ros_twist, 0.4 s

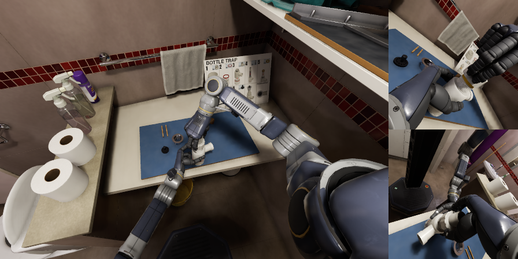R 446 -122 976, 4 1 -100, -63 78 -2, 45, tips 15 14 124, 24 73 125, 6 73 125, -10 43 56, -22 42 51. L 452 -125 896, 25 -96 -14, -97 -25 0, 51, tips 15 -10 124, 24 -75 125, 6 -76 125, -10 -43 56, -22 -42 51. Base. Head -14 52. Camera 106 -19 1519, 59 -15 -79, -24 -97 0

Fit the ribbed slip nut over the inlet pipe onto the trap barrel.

right_twist: {linear: {x: 0.000, y: -0.002, z: -0.034}, angular: {x: 0.00, y: 0.02, z: 1.19}}
right_gripper: {position: 0.030}
right_thumb: {thumb_x: 0.000, thumb_y: 0.000, thumb_z: 0.000}
right_index: {index_x: 0.000, index_y: 0.000, index_z: 0.000}
right_middle: {middle_x: 0.000, middle_y: 0.000, middle_z: 0.000}
right_ring: {ring_x: 0.000, ring_y: 0.000, ring_z: 0.000}
right_little: {little_x: 0.000, little_y: 0.000, little_z: 0.000}
left_twist: {linear: {x: 0.000, y: 0.000, z: 0.000}, angular: {x: 0.00, y: 0.00, z: 0.00}}
left_gripper: {position: 0.037}
left_thumb: {thumb_x: 0.000, thumb_y: 0.000, thumb_z: 0.000}
left_index: {index_x: 0.000, index_y: 0.000, index_z: 0.000}
left_middle: {middle_x: 0.000, middle_y: 0.000, middle_z: 0.000}
left_ring: {ring_x: 0.000, ring_y: 0.000, ring_z: 0.000}
left_little: {little_x: 0.000, little_y: 0.000, little_z: 0.000}
cmd_vel: {linear: {x: 0.000, y: 0.000}, angular: {z: 0.000}}
head: {pan: 0.00, tilt: 0.00}
